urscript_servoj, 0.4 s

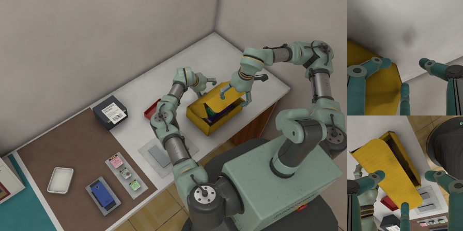R joints 93 41 -77 126 -129 122 90, 421 -160 226, 13 3 -99, -67 74 -7, 80, tips 0 -49 147, 41 24 147, -41 24 147. L joints 73 -2 -81 48 -103 60 37, 627 -166 61, 14 -63 -77, 98 22 0, 58, tips 0 37 147, 32 -18 146, -32 -19 146. Torso joints 408. Base. Camera -135 411 1195, 50 -26 -83, -45 -89 0
servoj([1.6202, 0.7166, -1.3374, 2.1916, -2.2588, 2.1341, 1.5629]) # right
rq_move(111) # right
set_thumb([0.000, -0.049, 0.147]) # right
set_index([0.041, 0.024, 0.147]) # right
set_middle([-0.041, 0.024, 0.147]) # right
servoj([1.2662, -0.0318, -1.4111, 0.8447, -1.7953, 1.0432, 0.6487]) # left
rq_move(151) # left
set_thumb([0.000, 0.037, 0.147]) # left
set_index([0.032, -0.018, 0.146]) # left
set_middle([-0.032, -0.019, 0.146]) # left
set_torso([0.408])
set_base([0.000, 0.000, 0.0000])

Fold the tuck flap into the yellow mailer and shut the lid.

servoj([1.6299, 0.6318, -1.3948, 1.9331, -2.2826, 2.0726, 1.4113]) # right
rq_move(94) # right
set_thumb([0.000, -0.052, 0.147]) # right
set_index([0.046, 0.027, 0.147]) # right
set_middle([-0.046, 0.026, 0.147]) # right
servoj([1.2665, -0.0316, -1.4119, 0.8478, -1.7967, 1.0426, 0.6523]) # left
set_thumb([0.000, 0.036, 0.147]) # left
set_base([0.000, 0.000, -0.0004])
